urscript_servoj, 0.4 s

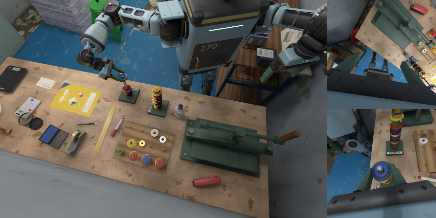R joints 99 132 -100 103 -50 96 -106, 87 -550 222, 17 69 -70, 97 -23 0, 47. L joints 120 14 -75 74 -71 115 -112, 426 61 496, 0 0 -100, 0 -100 0, 110. Torso joints 521. Base. Camera 694 -418 985, -42 7 -91, 20 98 -1
servoj([1.7326, 2.3029, -1.7389, 1.7902, -0.8744, 1.6753, -1.8493]) # right
rq_move(146) # right
servoj([2.1005, 0.2413, -1.3037, 1.2988, -1.2420, 2.0154, -1.9534]) # left
rq_move(0) # left
set_torso([0.521])
set_base([0.000, 0.000, 0.0000])

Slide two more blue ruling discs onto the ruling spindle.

servoj([1.8170, 2.2677, -1.9850, 1.7209, -0.9543, 1.5477, -1.9724]) # right
rq_move(167) # right
servoj([2.1049, 0.2409, -1.3021, 1.2989, -1.2414, 2.0170, -1.9519]) # left
set_torso([0.520])
set_base([0.000, 0.000, 0.0003])
